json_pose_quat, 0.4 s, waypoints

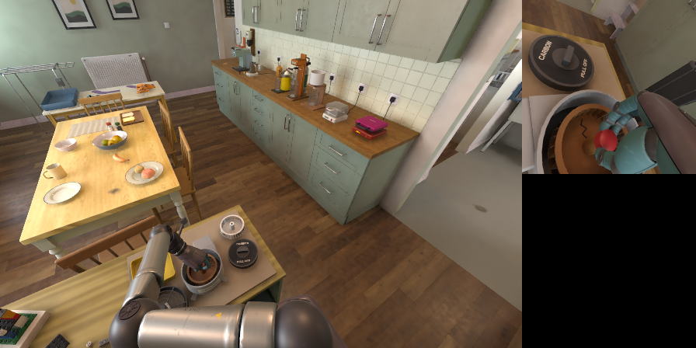R 513 128 884, 0 1 -100, -67 -74 -1, 21, tips 15 29 124, 24 64 125, 6 66 125, -10 43 56, -22 41 51. Base. Camera 18 114 1765, 66 -38 -65, -49 -87 0
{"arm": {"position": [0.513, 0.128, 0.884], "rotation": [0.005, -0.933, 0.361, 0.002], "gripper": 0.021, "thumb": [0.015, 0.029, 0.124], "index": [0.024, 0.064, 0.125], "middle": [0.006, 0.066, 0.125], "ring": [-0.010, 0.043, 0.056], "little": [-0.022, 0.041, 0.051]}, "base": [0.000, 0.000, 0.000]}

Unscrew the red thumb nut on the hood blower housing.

{"arm": {"position": [0.513, 0.130, 0.884], "rotation": [0.003, -0.993, -0.117, 0.000], "gripper": 0.006, "thumb": [0.014, 0.054, 0.115], "index": [0.022, 0.054, 0.122], "middle": [0.006, 0.056, 0.121], "ring": [-0.011, 0.042, 0.056]}}
